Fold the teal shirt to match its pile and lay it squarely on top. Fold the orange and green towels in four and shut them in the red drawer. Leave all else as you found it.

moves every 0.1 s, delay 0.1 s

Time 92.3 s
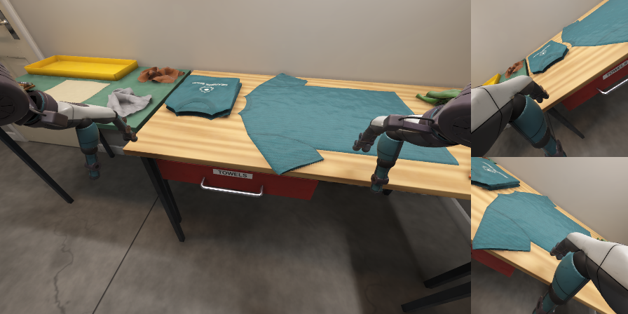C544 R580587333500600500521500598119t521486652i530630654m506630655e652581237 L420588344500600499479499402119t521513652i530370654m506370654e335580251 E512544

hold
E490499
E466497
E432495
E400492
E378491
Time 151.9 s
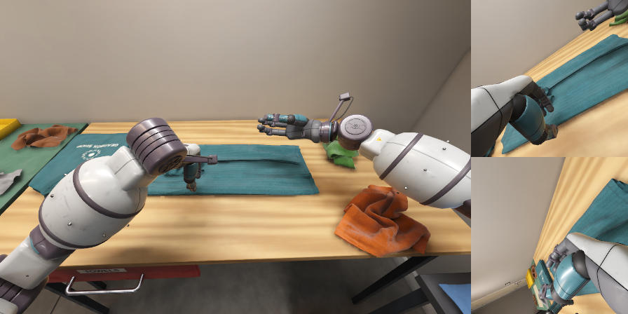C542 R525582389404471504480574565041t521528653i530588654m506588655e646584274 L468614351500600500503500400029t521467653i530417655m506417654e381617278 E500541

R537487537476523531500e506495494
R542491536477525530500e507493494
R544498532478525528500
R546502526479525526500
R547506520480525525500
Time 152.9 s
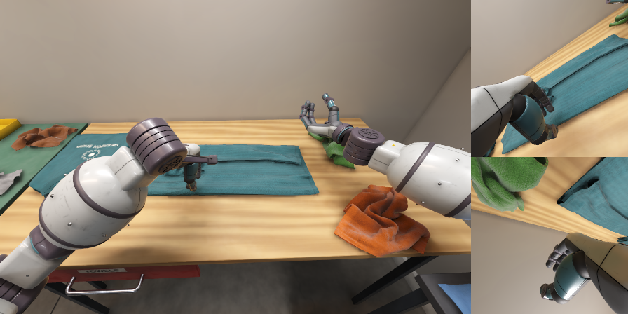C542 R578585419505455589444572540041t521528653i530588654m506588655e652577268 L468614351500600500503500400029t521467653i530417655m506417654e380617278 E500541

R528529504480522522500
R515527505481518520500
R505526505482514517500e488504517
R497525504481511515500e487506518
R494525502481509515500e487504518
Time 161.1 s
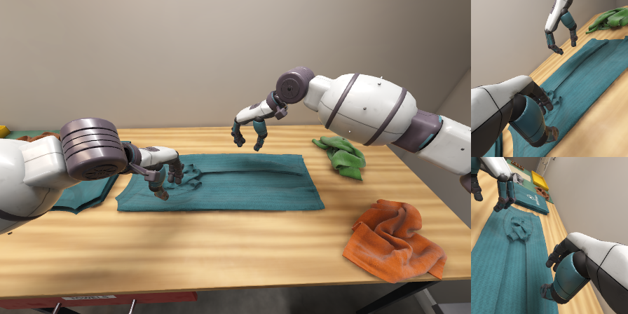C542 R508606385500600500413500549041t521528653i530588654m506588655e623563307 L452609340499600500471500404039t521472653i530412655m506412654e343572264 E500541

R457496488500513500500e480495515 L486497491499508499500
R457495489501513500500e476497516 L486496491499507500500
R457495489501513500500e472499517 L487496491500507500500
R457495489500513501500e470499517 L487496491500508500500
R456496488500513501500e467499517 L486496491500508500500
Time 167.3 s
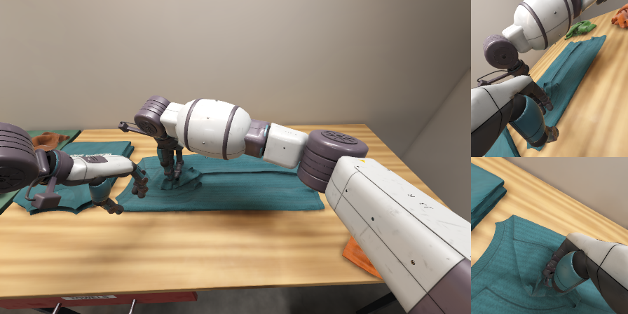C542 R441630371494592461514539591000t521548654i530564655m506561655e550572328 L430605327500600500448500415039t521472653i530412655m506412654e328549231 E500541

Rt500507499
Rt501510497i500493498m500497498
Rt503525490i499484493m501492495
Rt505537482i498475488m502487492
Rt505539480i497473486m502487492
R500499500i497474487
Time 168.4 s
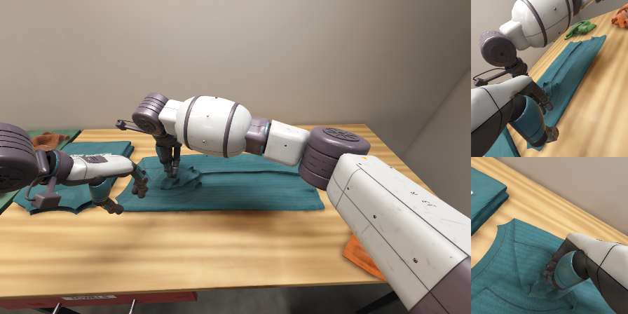C542 R441626373496594465511535593000t522552653i530563655m510558653e551571329 L430605327500600500448500415039t521472653i530412655m506412654e328549231 E500541

R499485504505495499500
R499485504505495500500
R500485505504495500500t499499500i499502499m496506501
R500488504503496500500
R500492502503497500500i499501499e503492502
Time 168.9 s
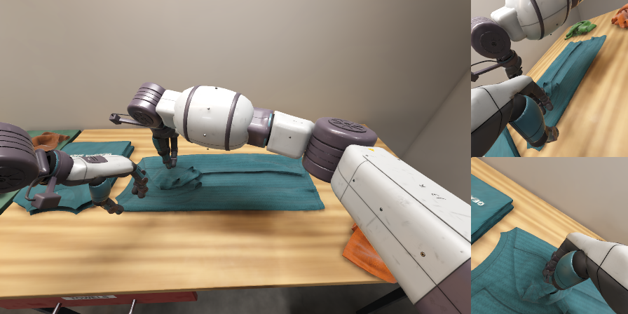C542 R441618375499596473502527596000t522553653i530565655m508560653e552566330 L430605327500600500448500415039t521472653i530412655m506412654e328549231 E500541

R500496501t502520492i499484494m499497498
Rt503523491i499483493m500494497
Rt502514495i499489496m500497499
Rt502504499i500496499m500500501
Rt501498500i501500500m500502501
hold
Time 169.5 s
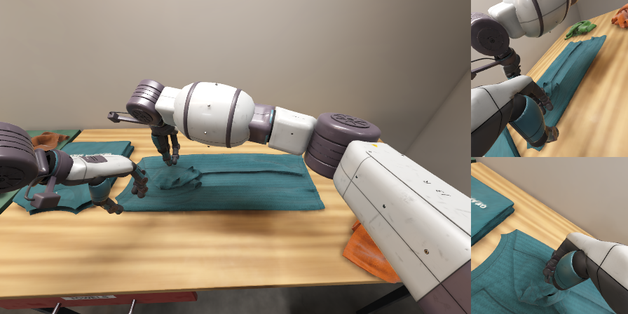C542 R441616376500597475500525597000t520553653i530565655m505563654e553564330 L430605327500600500448500415039t521472653i530412655m506412654e328549231 E500541

hold
Rt501502499
hold
R500501498499500500500t500494501i500506501m500507501
R500502496498500500500t500478502i502521502m500519502
R500503495498500500500t501472501i501529500m501524500
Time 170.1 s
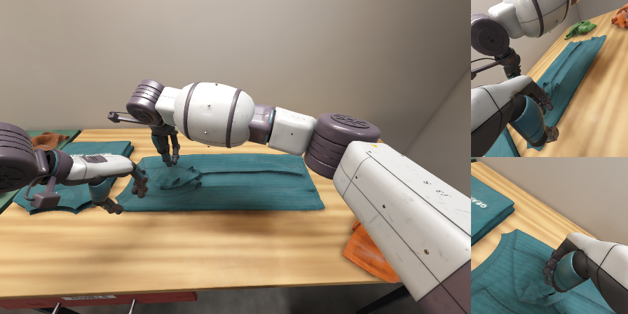C542 R441617375500597474500526597000t520549653i531568655m505567655e553564330 L430605327500600500448500415039t521472653i530412655m506412654e328549231 E500541

R501503496498500499500t501473499i499521499m501525499
R501503496498500499500i498514498
R501502496497500500500t500493499m500509500
R501502496t500498500
R501503496498500500500t500500501i499501500
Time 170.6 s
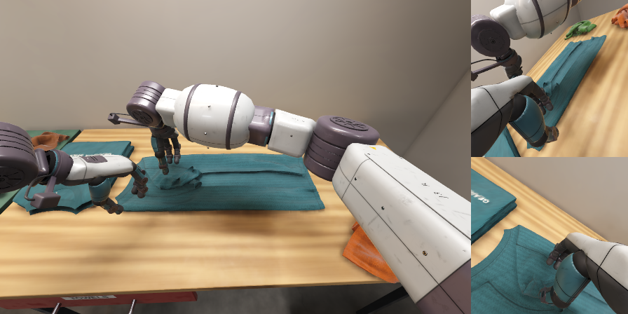C542 R441618373500596470500530596057t521519653i531596655m506596654e553565330 L430605327500600500448500415039t521472653i530412655m506412654e328549231 E500541

R500503495497500500500
R500503495497500500500
R500503496498500500500
R501503496498500500500
hold
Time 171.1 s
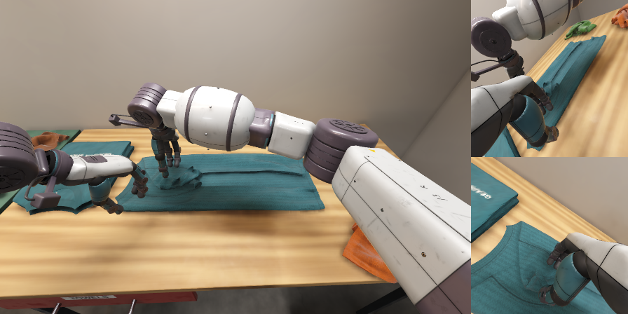C542 R441619370500594467500533594057t521519654i530597655m506596655e553567330 L430605327500600500448500415039t521472653i530412655m506412654e328549231 E500541

hold
hold
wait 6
R500503500
R500507499
R500511499
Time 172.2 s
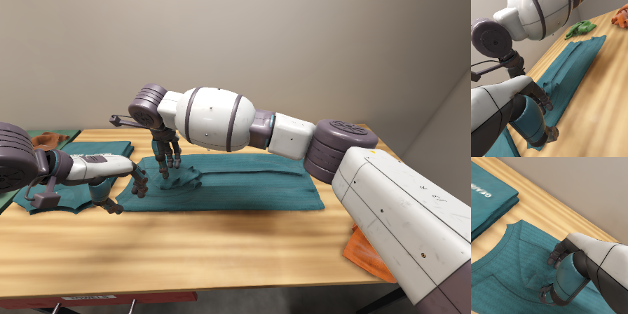C542 R442620370500594466500534594057t521519654i530597655m506596655e553567330 L430605327500600500448500415039t521472653i530412655m506412654e328549231 E500541

R500513499
R500514499
R500514498e500504499
R500511498
R500507499
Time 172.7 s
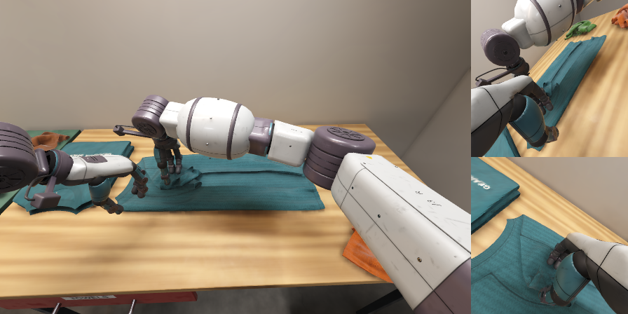C542 R442627369500594466500534594057t521519654i530597655m506596655e553571329 L430605327500600500448500415039t521472653i530412655m506412654e328549231 E500541

R500505499
hold
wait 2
Rt500504500i500496500m500496500
R500501500t500506500i500495500m500495500
Ri500495500m500495500
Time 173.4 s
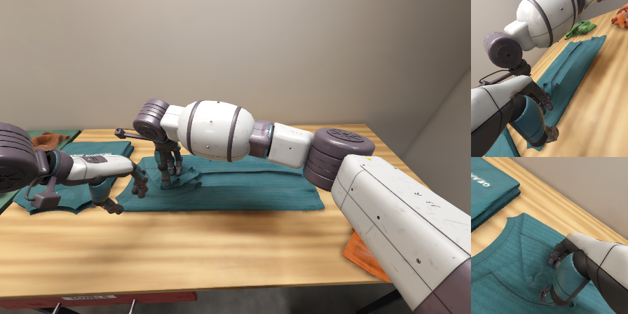C542 R442629369500594466500534594056t521520654i530596655m506596655e553571329 L430605327500600500448500415039t521472653i530412655m506412654e328549231 E500541

R500502500t500505500i500495500m500495500
R500502499t500504500i500495500m500495500
Rt500504500i500495500m500495500
R500501499t500505500i500495500m500495500
R501502500t500505500i500495500m500495500
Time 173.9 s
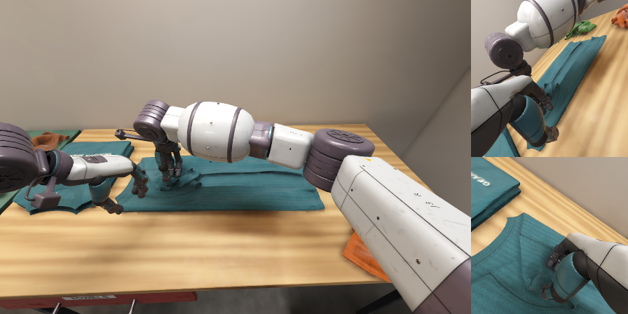C542 R442630368500594466500534594040t521528654i530588655m506587655e553572328 L430605327500600500448500415039t521472653i530412655m506412654e328549231 E500541

Rt500505500i500495500m500495500
R500501500t500505500i500495500m500495500
R500501499t500505500i500494500m500495500
R500502499t500505500i500494500m500495500
Rt500506500i500494500m500495500
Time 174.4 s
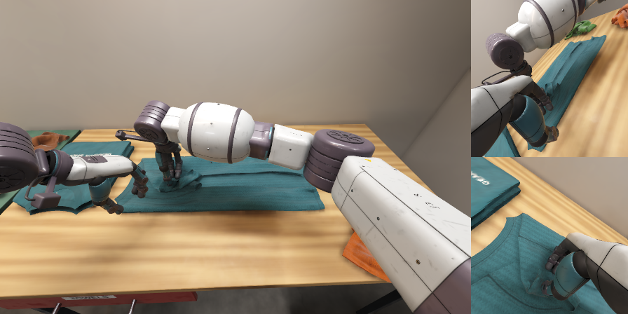C542 R442630368500594466500534594026t521535654i530581655m506580655e553572328 L430605327500600500448500415039t521472653i530412655m506412654e328549231 E500541

R500502500t500506500i500494500m500495500
Rt500506500i500494500m500495500
R500502499t500506500i500493500m500495500
Rt500506500i500493500m500495500
R500502499t500506500i500493500m500495500
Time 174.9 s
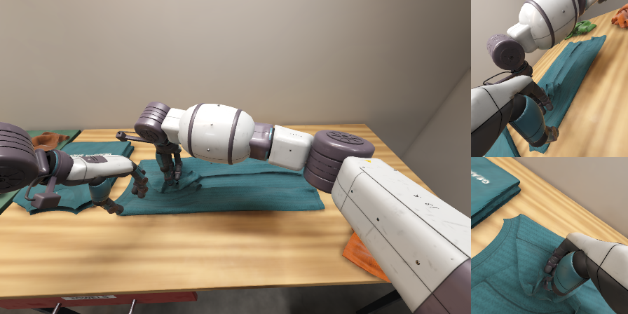C542 R442631368500594466500534594010t522543654i530572655m506573655e553573328 L430605327500600500448500415039t521472653i530412655m506412654e328549231 E500541

Rt500506499i500492499m500494499
Rt500507500i500492499m500494500
Rt500507499m500495500
Rt500502499i500497499m500495500
Rt501512496i500490497m500498499
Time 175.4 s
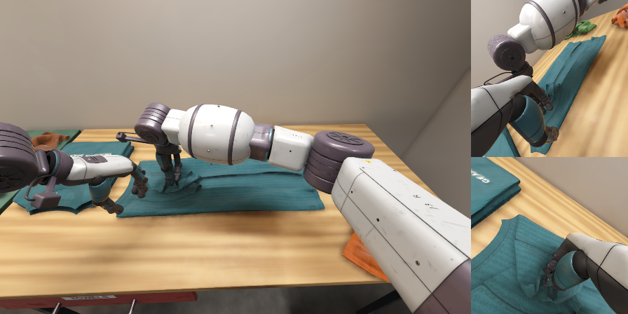C542 R442631368500594466500534594000t521547655i530567656m506564655e553573328 L430605327500600500448500415039t521472653i530412655m506412654e328549231 E500541

Rt502527490i499481492m500494496
Rt504540483i498473488m501491494
Rt505542480i497470486m501490494
hold
hold
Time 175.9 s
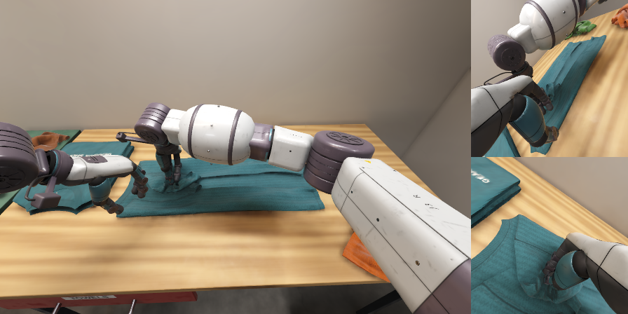C542 R442631368500594466500534594000t522551654i531565656m507561653e553573328 L430605327500600500448500415039t521472653i530412655m506412654e328549231 E500541

Ri497472486
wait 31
R500498501
R500494501501500500500
R499490501503500500500
R499488502504500500500
